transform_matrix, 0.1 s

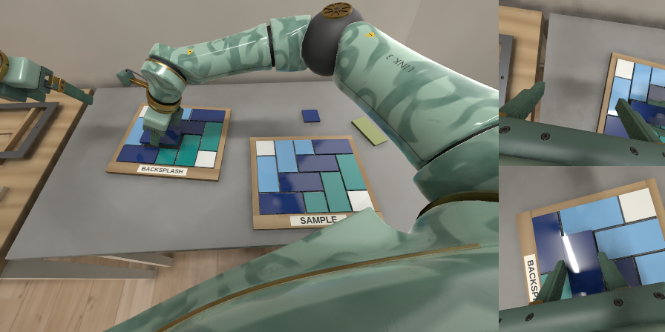R 561 70 46, 21 41 -89, 89 -46 -1, 49. L 660 239 144, 39 -20 -90, -46 -89 0, 110. Base. Head -23 59. Camera 147 -26 452, 47 -20 -86, -39 -92 0
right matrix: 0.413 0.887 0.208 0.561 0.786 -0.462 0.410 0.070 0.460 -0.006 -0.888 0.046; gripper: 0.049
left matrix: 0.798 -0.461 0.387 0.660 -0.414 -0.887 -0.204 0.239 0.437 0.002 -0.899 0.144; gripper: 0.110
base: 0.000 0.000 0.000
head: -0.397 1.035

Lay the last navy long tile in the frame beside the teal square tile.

right matrix: 0.414 0.886 0.209 0.561 0.786 -0.463 0.410 0.068 0.460 -0.006 -0.888 0.041; gripper: 0.045
